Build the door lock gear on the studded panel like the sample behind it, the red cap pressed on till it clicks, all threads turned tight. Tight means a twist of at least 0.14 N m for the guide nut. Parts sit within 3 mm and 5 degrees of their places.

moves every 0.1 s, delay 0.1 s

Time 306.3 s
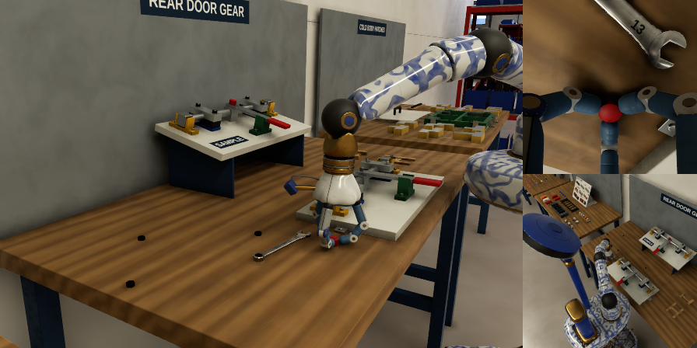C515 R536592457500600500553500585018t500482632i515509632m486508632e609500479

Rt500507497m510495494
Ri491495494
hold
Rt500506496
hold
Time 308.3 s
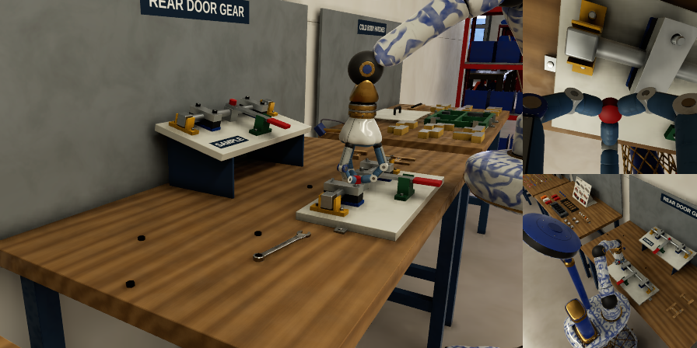C515 R556570498500600499575501566017t500483632i515508631m487507632e625462493

R523495549501510499500
R522496549501510500500
R522497548501509500500
R521498544501509499500
R515502532500507499500
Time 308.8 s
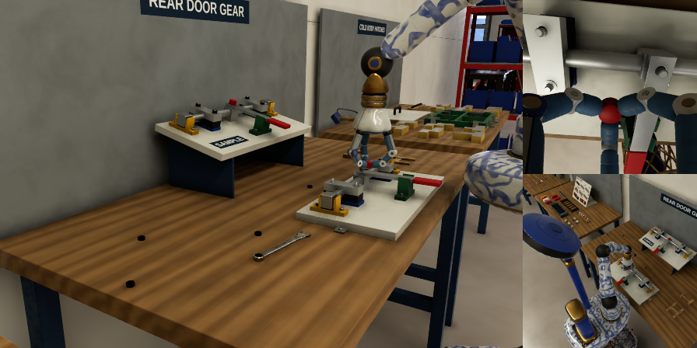C515 R568568524499600500586501552017t500483632i515508631m487507632e629455503

R509506519
R504506508501501500500
hold
R500500500
hold
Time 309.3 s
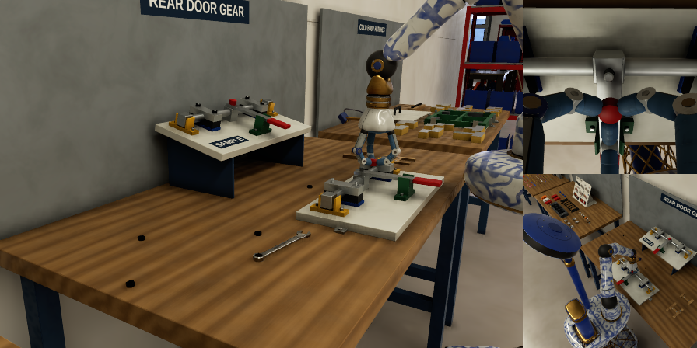C515 R572570531500600500588500548017t500483632i515508631m487507632e628454505

R498500501
R490500505500501499500
R482501510
R484505509499500499500
R491508505
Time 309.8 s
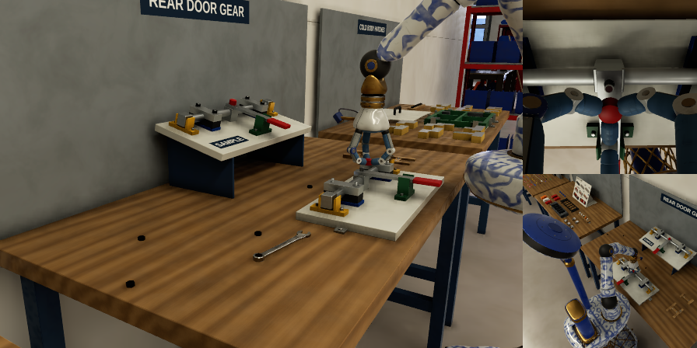C515 R567571534501600500588499547017t500483632i515508631m487507632e623458506

R497509502
R499508500i491494495m509494494
R500506500
hold
hold
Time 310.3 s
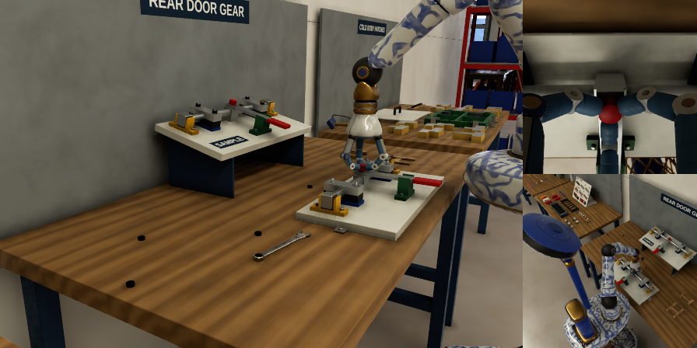C515 R566575535502600499588499547017t500483631i515508632m486507632e620460507

hold
hold
Rt500504497i493495495m507496495
Rt500502499i497498498m503499498
Rt500499500i501500500m499500500
Rt500499500i501501500m499501500
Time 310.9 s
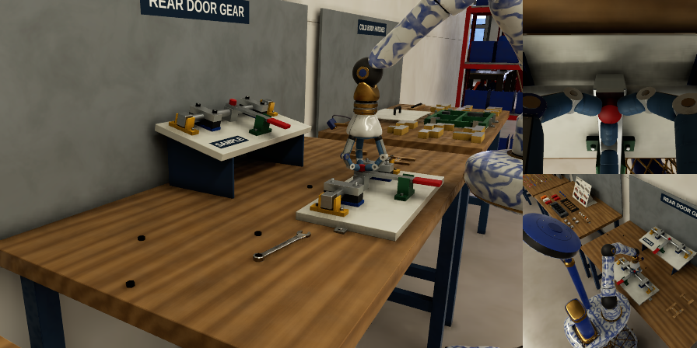C515 R566575535501600500588499547019t500482632i515509632m485508632e620460507

Rt500498500i501501500m499501500
Rt500498500i502501500m499501500
Rm499501500
Ri501500500
hold
R501499500m499500500
R501498500m498501500
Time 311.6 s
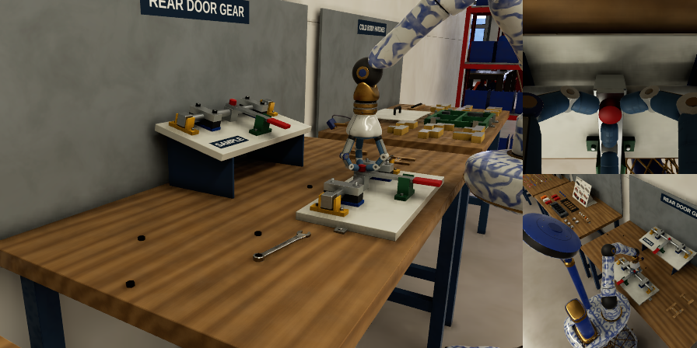C515 R566574535501600500588499547024t500480632i518510632m483509632e621460507

R500495500t500499501i500501500
R500492500m499501500
R500490500
R501490500i501500500
R501494500
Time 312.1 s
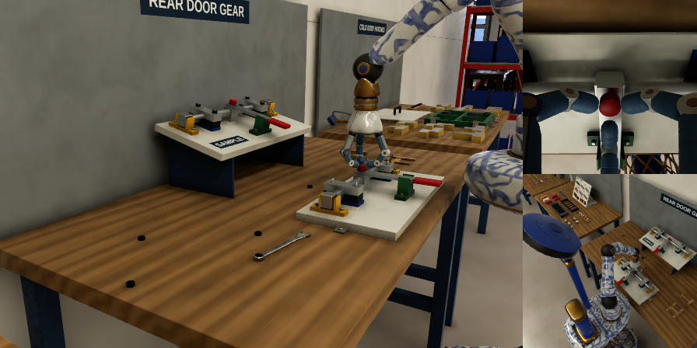C515 R566571535501600500588499547026t500479633i518510632m482510633e623458507

R500498500
hold
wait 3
Rt500502500i498499500m502499500
Rt500505500i496498500m504498500
Rt500505500m504498500
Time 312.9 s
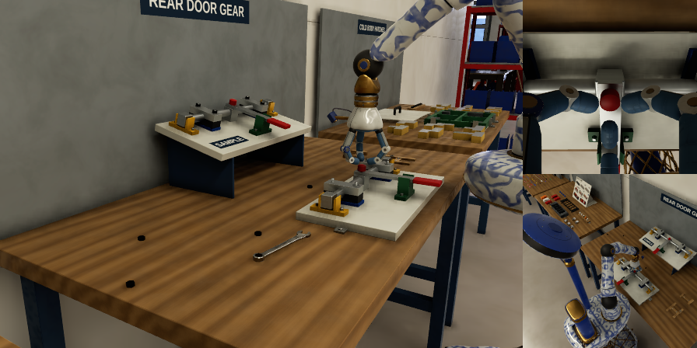C515 R566570535501600500588499547024t500480633i517510632m483510633e623458507

Rt500504500i496498500m504498500
Rt500504500i496498500m504498500
Rt500504500i496498500m504498500
Rt500504500i496498500m504498500
Rt500504500i496498500m504498500
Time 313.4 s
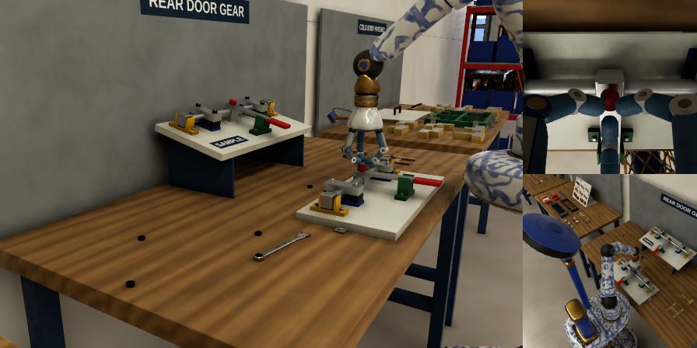C515 R566570535501600500588499547009t500488633i511507632m489506633e623458507

Rt500504500i496498500m504497500
Rt500505500i496497500m505497500
Rt500505500i496497500m505497500
Rt500502500i498498500m502499500
Rt500503497i496498497m505497496
